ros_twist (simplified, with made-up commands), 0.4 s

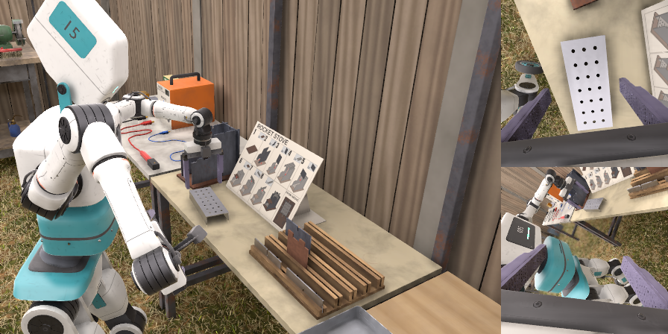R 328 -359 348, -9 90 -42, 45 -34 -83, 128. L 362 404 93, 0 0 -100, 93 37 0, 116. Base. Camera 478 -1226 951, 3 90 -44, 100 -3 2

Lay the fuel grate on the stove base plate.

right_twist: {linear: {x: 0.000, y: 0.000, z: 0.000}, angular: {x: 0.00, y: 0.00, z: 0.00}}
right_gripper: {position: 0.128}
left_twist: {linear: {x: 0.052, y: -0.079, z: -0.039}, angular: {x: 0.00, y: 0.00, z: 0.00}}
left_gripper: {position: 0.116}
cmd_vel: {linear: {x: 0.000, y: 0.000}, angular: {z: 0.000}}
